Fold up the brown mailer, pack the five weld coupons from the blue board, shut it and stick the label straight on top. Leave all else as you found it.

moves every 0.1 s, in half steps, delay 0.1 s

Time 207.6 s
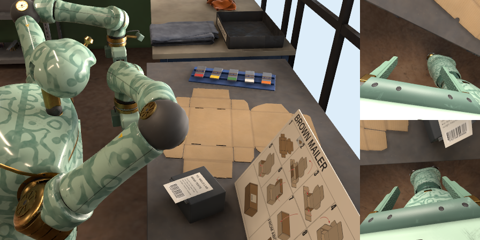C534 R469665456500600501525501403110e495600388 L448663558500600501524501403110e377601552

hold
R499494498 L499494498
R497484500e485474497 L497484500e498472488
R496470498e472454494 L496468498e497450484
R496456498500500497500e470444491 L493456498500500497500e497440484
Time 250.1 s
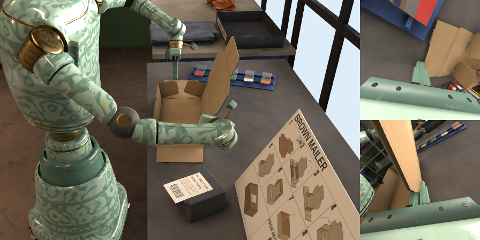C534 R530684524491532594595531498003e463655471 L499699626500590455499455410000e443626689

L499442454483500501500
R498498504496500498500 L500436449493500501500
R498500504493500498500 L501438438510502502500
R498502504492500499500 L504446429525504505500
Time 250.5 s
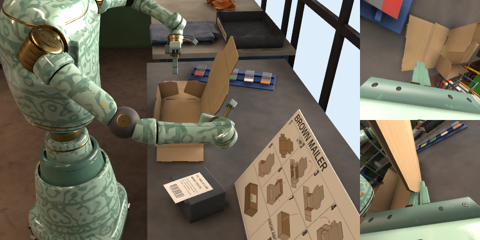C534 R530684525492534594595531497003e462655471 L499686613499587450500450413000e447625688

R494500502492500491500 L508456427538504508510
R486498501494498474500 L510462427547504511506
R477498500495498463500 L510468427552504510518
R474498500496500460500 L508476427548502508500
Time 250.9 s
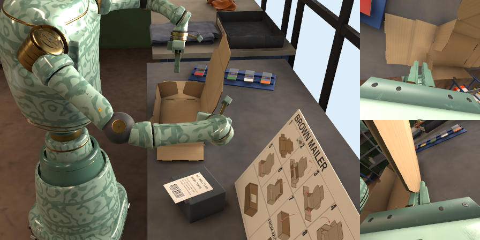C534 R527684525498536593599517496003e457659466 L501677598491598480500480402006e470622671

R479500499496500467500 L504492429538502505540
R487500500496498483500 L500510433524500504532
L496524447512500506526
L488534469503500510500
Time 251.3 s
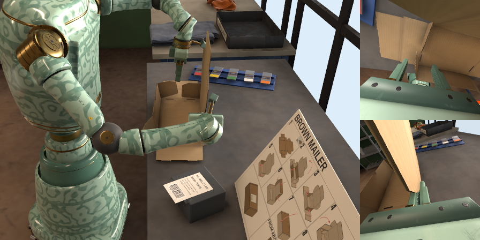C534 R525683525503537593600502496003e451663464 L502679584487599500500500400072e484618651

R500502500496500498500 L480540485500500513495
L478542492499500514500
L481544495500500513482
L486546499500500510500
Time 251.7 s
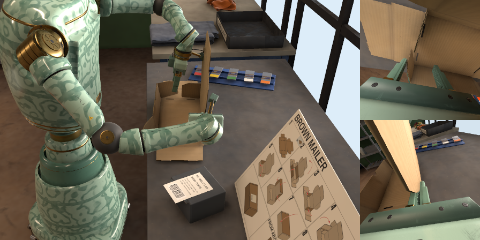C534 R525683525503537593600502496003e451663464 L498687581478598500499500400054e484622648

L490546503499500506486
L494548505
L498538507503500500481
L499520508510500500500
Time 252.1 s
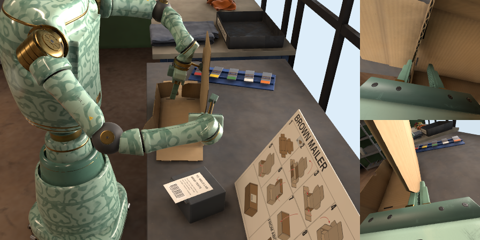C534 R525683525503536593600502496003e451663464 L497698582474597501499501400020e484630646

L499504508511500501480
L499498508507500502500
L500498510498500504500
R498500501 L502498509488498504500
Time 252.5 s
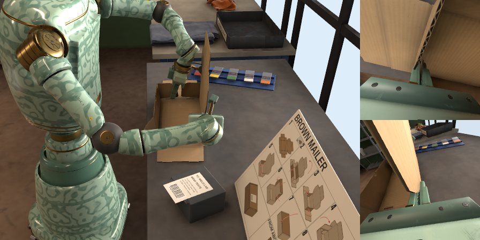C534 R525683525503535594600502496003e451663464 L496698584472596504499503400003e484630646

L499498506484498505500
L500496503484500505500
L498496501489502506500
L499496498502500506500
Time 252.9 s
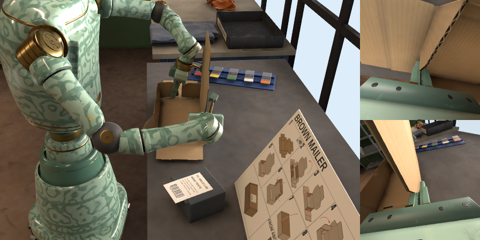C534 R525683526503537593600503496003e452663463 L497698585469595497500497400003e482631650

L499498498507500505500
L499498498504500502500
L498498501
hold
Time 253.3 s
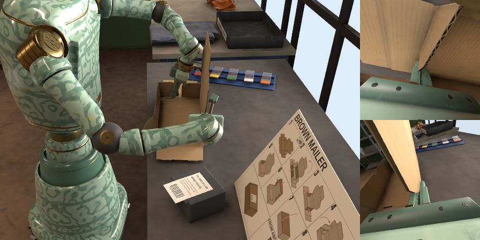C534 R525683525503537593600502496003e451663464 L497698585468595499500499400002e483630648

hold
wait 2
R497500500 L497498500
hold
hold
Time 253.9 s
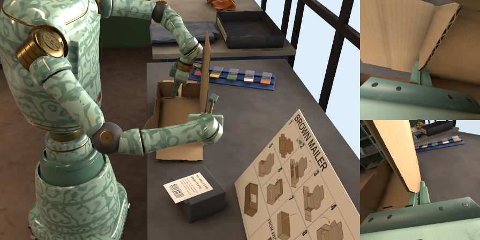C534 R525683525503537593600502496003e451663463 L496698585468595499500499400002e483630648

L498498501
hold
L498498501501500502526
hold
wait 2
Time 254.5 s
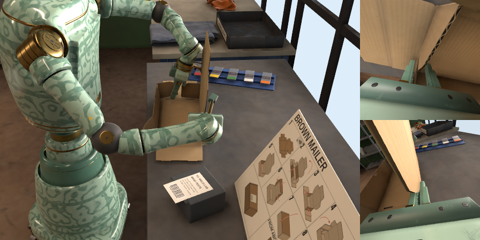C534 R524683525503537593600502496003e451663463 L496698585467594500500500400028e483630648

L500492500500500497500
L497456500499500483500
L497416503496500467495
L499404521491500464500
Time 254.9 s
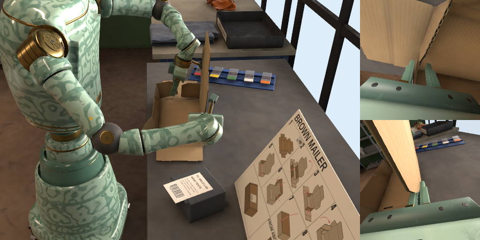C534 R525683525503537593600502496003e451663463 L496692585475597499500499400028e483628650

L504422546486500470487
R500502497500500497500 L509460581480498478500
R501500494504500499500 L510498608475498485496
R501498494507500499500 L512526622472498491500
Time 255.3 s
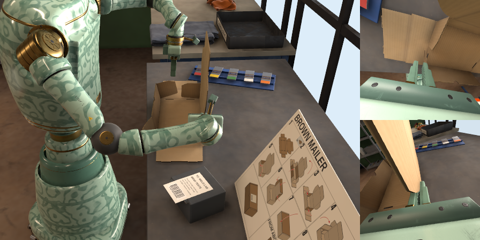C534 R525684525503536593600502496003e451663463 L498679600497599485499485401005e468621673

R499496496509500498500 L512540619473498496495
L510552608475500497500
R502498499504500499500 L507558595476500499500
R500498500 L506568570480500501500
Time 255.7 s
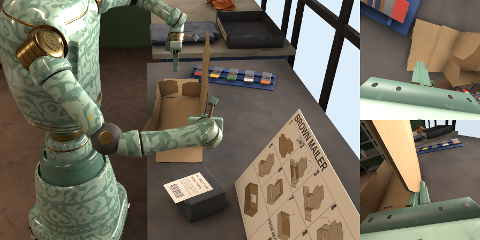C534 R524684524503533595600502496003e451664464 L500688621499595468499468405000e450623686

L503572544484500500500
L499550521492500499500
hold
hold
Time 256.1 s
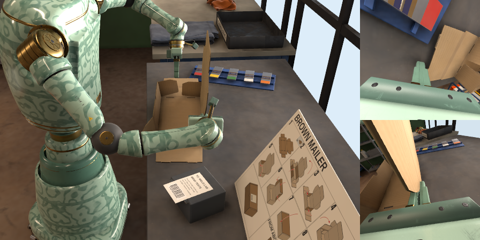C534 R525683524503532595600503496003e451664464 L500700630499591459499459409000e443626689

hold
L500500500
hold
R500498500503500497500
R500498497506500498500
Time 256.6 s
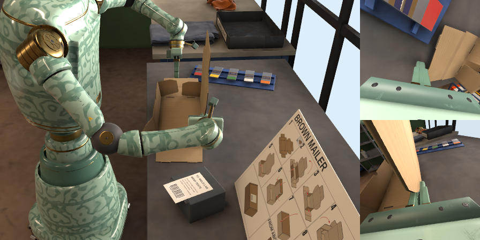C534 R525684524503532595600503496003e451664464 L500700630499591459499459409000e443626689

R499498496509500498500
R499498496509500498500
R497498497507500499500
R499500498
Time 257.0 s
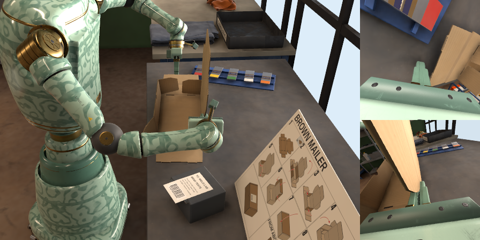C534 R525683523503527596600502497003e451664464 L500700630499591459499459409000e443626689

hold
hold
L504494471494502499500
L508488447487504500500
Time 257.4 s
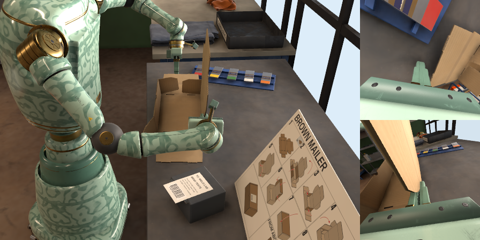C534 R525683523502527596600503497003e451664464 L500700630499591459499459409000e443626689

R500502503499500498500 L506468447483502501500
R499502506493500498500 L500446459480500501500
R498498510490500498500 L498434453
R498498510492500499500 L497436443501502502500
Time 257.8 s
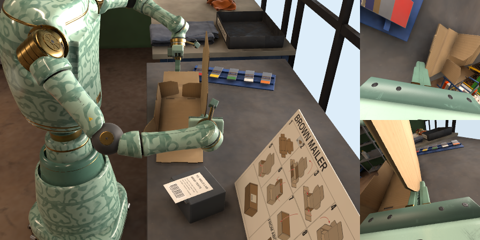C534 R525684523503531595600502496003e451664464 L501692619499586448498448415000e445626688

R499500508492500499500 L499444432518504503500
R500500510490500500500 L502450426531504506510
R498502507492500499500 L502458423543504509506
R498504507 L504466419552504510524e624464399
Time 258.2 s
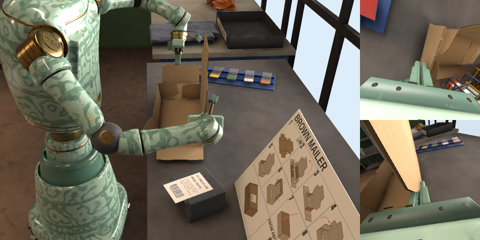C534 R525683525503537593600502496003e451663463 L501679603493594466498466406008e462624678

L503476425550504508500
L503484428543502506540
R498502501494500499500 L500502433531500503533
R498502501 L496516438518500503517
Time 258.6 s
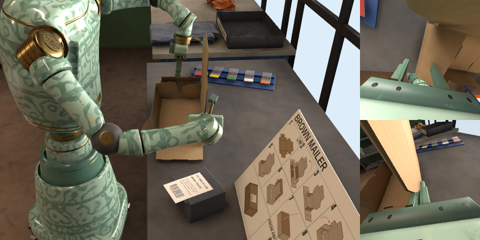C534 R525683525503536593600502496003e451663463 L502676589488599495497494400061e478617661

L489532458508500506500
L483540475502500512496
L477546485500500513500
L475552492501502514485
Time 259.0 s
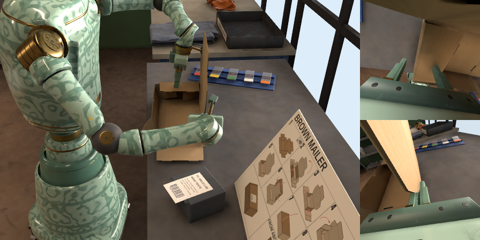C534 R524684525503536593600502496003e451663463 L501681581483599500498499400066e485617648

L472568494503502516500
R501500502500500500500 L501500502500500500500
L501500502502500499500
hold
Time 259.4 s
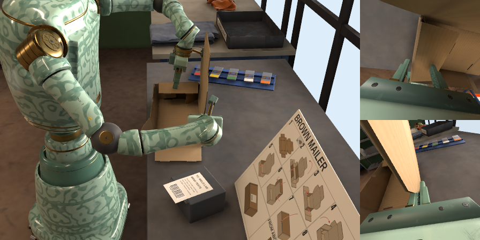C534 R524684525502536593600504496003e451663464 L500682580480598496498496400053e485619648

hold
hold
L498500501
hold
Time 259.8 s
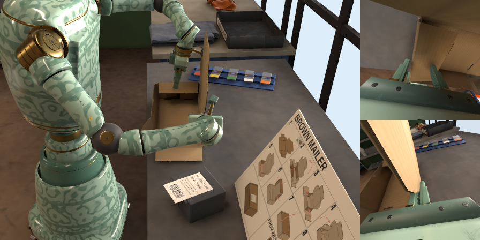C534 R524684525502536593600504496003e451663463 L500682579480598497498497400053e485619647

L497500503502498499527
L481500508506482492500
L460500514513460487535
L449500510508448488500
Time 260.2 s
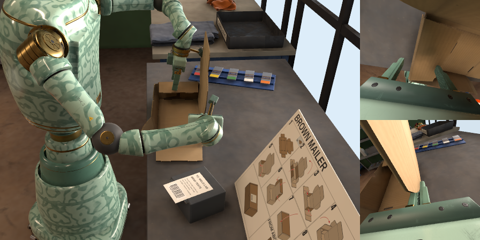C534 R524684525502536593600504497003e451663464 L496682581486599500513501401088e484616649

L447500502502444493500
L451504496495444494500
L454506491489444493500
L459510487483448488500e483518529
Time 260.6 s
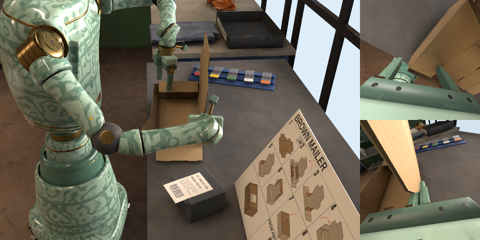C534 R524684525502536593600504497003e451663464 L486682580494600492552496414088e482614655

L465512482479454484476e483528527
L484510480482470484500
L503506482484486487481
L513502487
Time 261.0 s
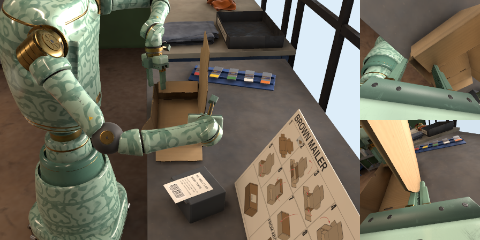C534 R524684525502536593600504497003e451663464 L482684576509597479569478431056e479619659

L512500490497500497490
L508498491
L506498492
L505498496
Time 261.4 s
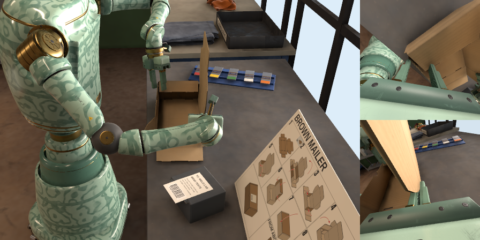C534 R524684525502536593600503496003e451663464 L484684574511597478568477431046e480619658

hold
hold
L500508500
L500518503
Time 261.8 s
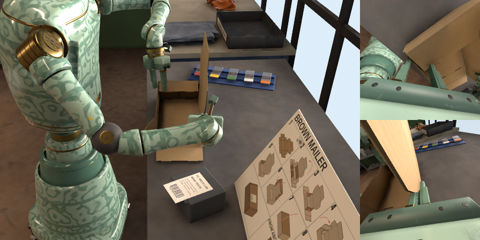C534 R524684525502536593600503496003e451663464 L485684574511597478568476431046e480619658

L501524507501500502500
L499522511503500503506
R500500500 L497516513505500506500
L493508513509500508512
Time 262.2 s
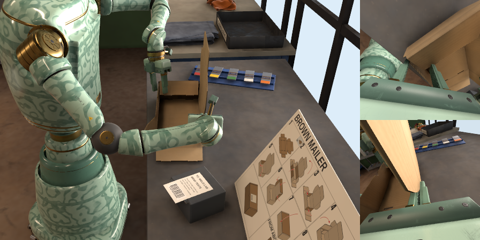C534 R524684525502536593600504496003e451663464 L485688575509597478569478431053e479622658

L491506515512502511500
L491504515512508511512
L495502519511524514500
L502498522510538515506
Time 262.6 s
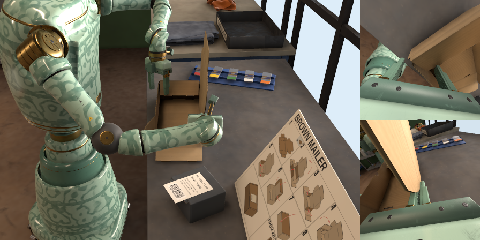C534 R524684525502535594600504496003e451663464 L484688578500599486564489424078e480620657

L508500519507542515500
L514500514506540511500
L516500510505538509500
L519500508505538509500
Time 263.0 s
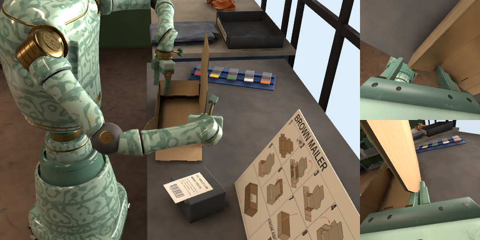C534 R524684525503535593600504496003e451663464 L486688581488599491539496408084e481619656

L521502504505540509500
L524502501505540506494
L526502500504540505500
L523502500502538506485
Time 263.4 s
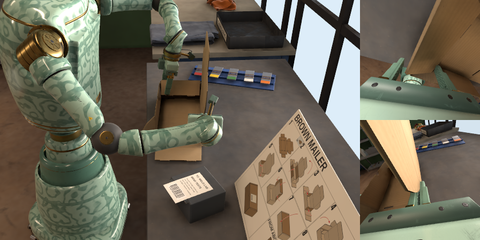C534 R524684525503535593600504496003e451664464 L491688582481598498510500400078e483619651

L522506495502524506500
L516508492
L511508494
L503502497501500502500
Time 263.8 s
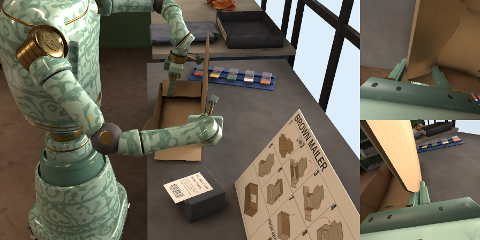C534 R524684525503535593600504496003e451664463 L494689581477597501499500400064e485620648

hold
hold
L503510503501500502489
L505522506501500504481
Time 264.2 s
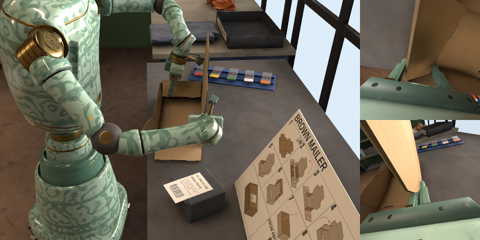C534 R524684525503535593600503496003e451664463 L495689581477597501499501400064e485620647

L503528507
L502528506500498503475
L498528504
L498526504502500499467
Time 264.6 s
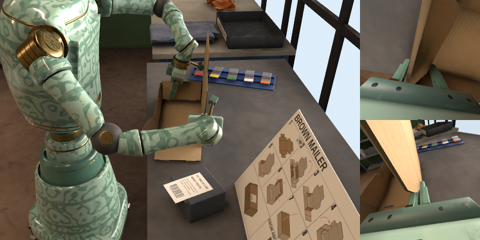C534 R524684525503535593600504496003e451664464 L495696582474596501500501400039e485625646

L498520507507500499500
L499512506513500500490
L501504507511500501490
L499502506505500503493
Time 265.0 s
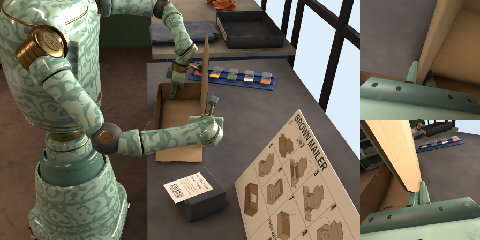C534 R525684524503536593600503496003e451663463 L495698584474596506499506400014e485625645

L499502506494500505493
L501500504485500507494
L500500503485500507495
L500498503487498506500
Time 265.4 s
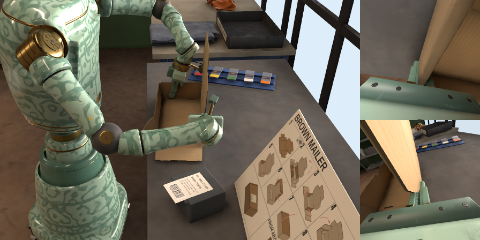C534 R524683525503536593600503496003e451663463 L495698585471596499498498400009e483627649

L498500501496498508495
L498500501506496508500
L499500498505496506500
hold
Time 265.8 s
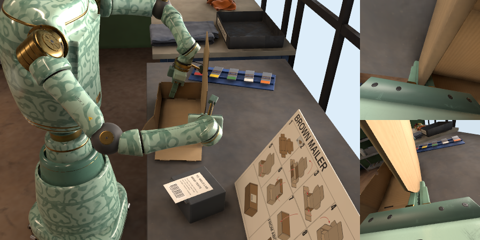C534 R524684525503535593600503496003e451663464 L495698585469595501498500400009e484626648

hold
L500504500502498512508
L500508500502498522500
L499516498502498524500
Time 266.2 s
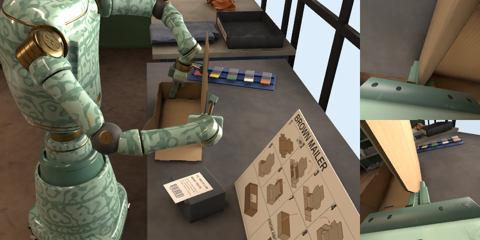C534 R524684525503536593600503496003e451663463 L495698585463593501498501400009e484627646

L499526498501498520500
L497528500
L497526500501496517500
hold
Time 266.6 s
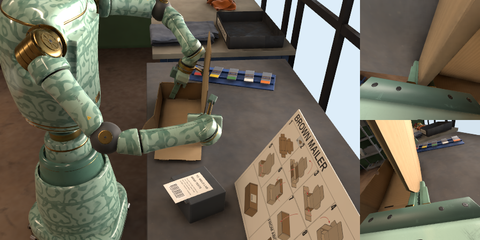C534 R524684525503536593600503495003e451663464 L496699585461592501497500400010e485627645

hold
hold
hold
L496524501501496517524
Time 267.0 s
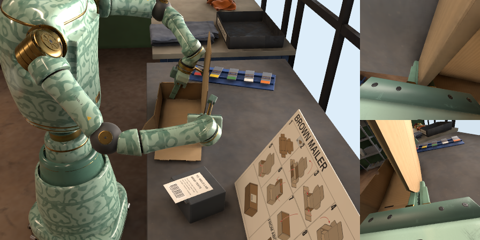C534 R524684525503536593600503495003e451663463 L496699585461592501497500400010e485628645

hold
hold
hold
L495522507508498519500
